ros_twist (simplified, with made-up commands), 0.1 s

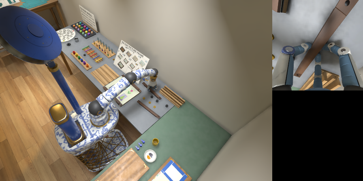R 659 84 835, -4 0 -100, 99 10 -4, 29, tips 0 -26 147, 17 12 146, -18 12 146. Base. Camera -32 -663 2186, 33 49 -81, 83 -56 0

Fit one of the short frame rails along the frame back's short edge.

twist: {linear: {x: -0.004, y: 0.001, z: -0.004}, angular: {x: 0.01, y: 0.15, z: 0.00}}
gripper: {position: 0.000}
thumb: {thumb_x: 0.000, thumb_y: 0.030, thumb_z: -0.017}
index: {index_x: -0.017, index_y: -0.016, index_z: -0.014}
middle: {middle_x: 0.012, middle_y: -0.016, middle_z: -0.010}
cmd_vel: {linear: {x: 0.000, y: 0.000}, angular: {z: 0.00}}
